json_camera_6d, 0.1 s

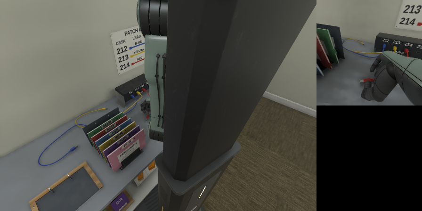R -74 65 1011, -34 89 31, -76 -46 47, 20, tips 22 29 129, 23 83 130, 8 53 90, -13 48 80. Base. Camera 1552, 0 -74 -67
{"arm": {"position": [-0.074, 0.065, 1.011], "rotation": [-0.555, 0.076, -0.829, -0.758, -0.457, 0.466], "gripper": 0.020, "thumb": [0.022, 0.029, 0.129], "index": [0.023, 0.083, 0.130], "middle": [0.008, 0.053, 0.090], "ring": [-0.013, 0.048, 0.080]}, "base": [0.000, 0.000, 0.000]}

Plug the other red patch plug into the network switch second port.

{"arm": {"position": [-0.092, 0.065, 1.020], "rotation": [-0.557, 0.075, -0.827, -0.753, -0.465, 0.465], "gripper": 0.020, "thumb": [0.022, 0.029, 0.129], "index": [0.022, 0.083, 0.130], "middle": [0.008, 0.053, 0.090], "ring": [-0.013, 0.048, 0.080]}, "base": [0.000, 0.000, 0.000]}
